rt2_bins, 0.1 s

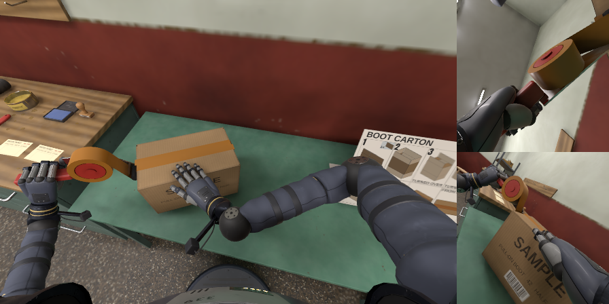R 377 113 908, 33 28 -90, 68 59 43, 29, tips 56 104 74, 27 143 96, 4 154 102, -18 145 97, -40 123 85. L 454 526 1015, 95 11 29, 21 46 -86, 0, tips 39 -68 104, 21 -42 80, 6 -30 81, -8 -26 75, -18 -28 73. Base. Head 0 52. Camera 124 1 1462, 62 0 -79, 0 -100 0

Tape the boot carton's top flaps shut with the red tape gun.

0 128 128 128 128 128 128 217 128 128 128 128 128 128 128 128 128 128 128 128 128 128 128 128 128 121 128 128 128 255 128 128 128 128 128 128 128 128 128 128 128 128 128 128 128 128 128 128 128 128
